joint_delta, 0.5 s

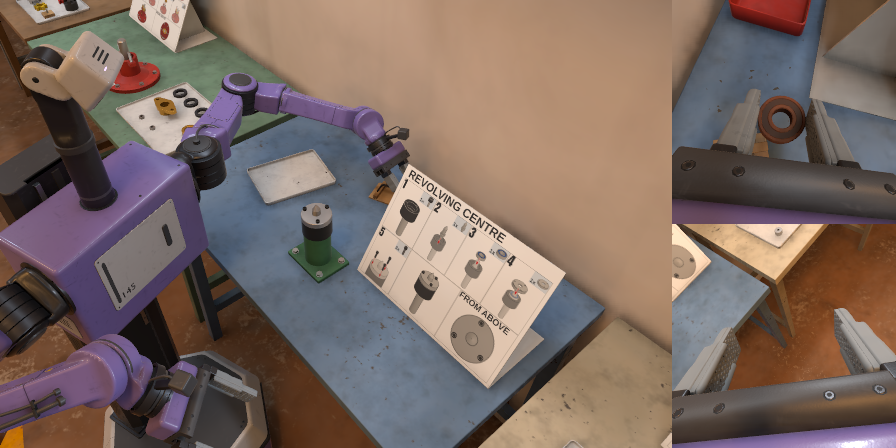R joints 145 69 57 125 74 61 18, 524 -195 1102, 69 33 -64, 43 -90 0, 94. L joints 91 118 79 99 114 48 -66, 418 612 893, 74 -19 -64, -24 -97 0, 46. Torso joints 681. Base. Camera 841 -425 1883, -37 60 -71, 85 52 -1

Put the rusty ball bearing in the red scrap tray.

R492488503493509489497500 L500537501504503509486489 B500500487
